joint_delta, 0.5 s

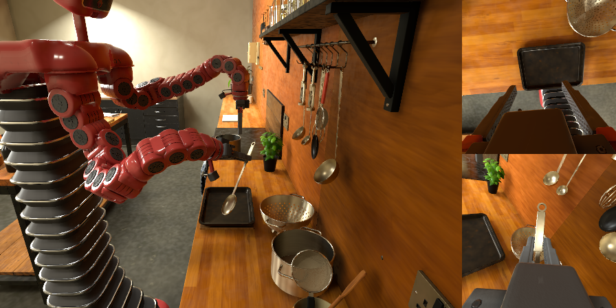R joints 12 12 29 25 105 -26 -52, 664 -194 382, 66 62 -42, 75 -59 31, 15. L joints 47 37 -29 5 20 -40 20, 655 169 388, 0 0 -100, 0 -100 0, 80. Torso joints 882. Camera 624 -1074 717, -1 94 -34, 100 1 -1

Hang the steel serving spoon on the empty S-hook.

R475507529542329571877485 L501503501498509501500500 T496
